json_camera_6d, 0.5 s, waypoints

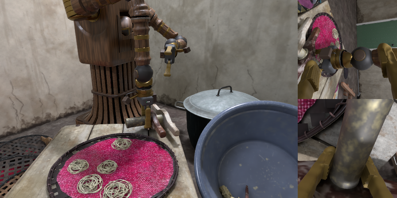R -11 96 897, 4 94 33, -28 -31 91, 35. L 83 -154 940, -16 58 -80, -2 -81 -58, 88. Camera 435, -4 -94 -34
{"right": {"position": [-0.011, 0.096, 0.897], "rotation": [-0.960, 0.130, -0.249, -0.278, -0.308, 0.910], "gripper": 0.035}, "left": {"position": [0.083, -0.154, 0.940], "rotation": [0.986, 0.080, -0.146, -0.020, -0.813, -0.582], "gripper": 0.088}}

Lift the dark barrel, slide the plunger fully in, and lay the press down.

{"right": {"position": [-0.011, 0.108, 0.899], "rotation": [-0.961, 0.140, -0.238, -0.271, -0.307, 0.912], "gripper": 0.001}, "left": {"position": [0.083, -0.154, 0.940], "rotation": [0.986, 0.080, -0.147, -0.021, -0.812, -0.583], "gripper": 0.088}}
